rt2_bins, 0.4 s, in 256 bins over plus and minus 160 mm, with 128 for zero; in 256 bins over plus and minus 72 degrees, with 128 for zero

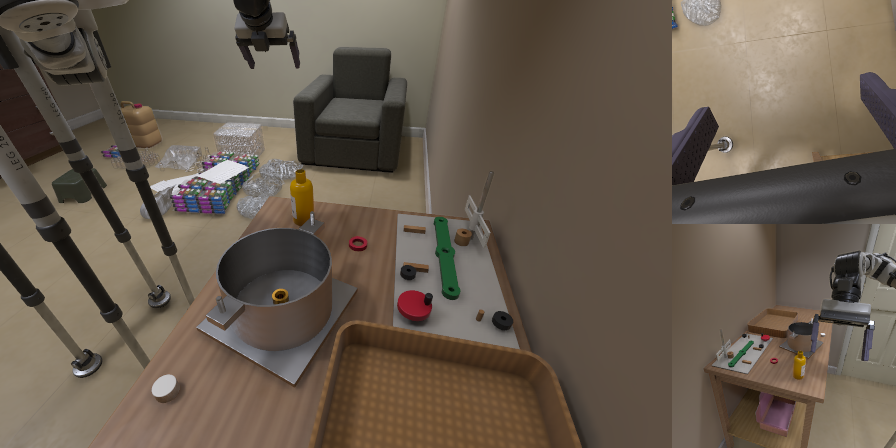R 592 245 320, -6 60 -80, 99 13 3, 110. Base. Camera 965 -593 463, -19 78 -59, 97 24 0

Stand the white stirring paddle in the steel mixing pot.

0 128 128 128 128 128 128 0 210 158 114
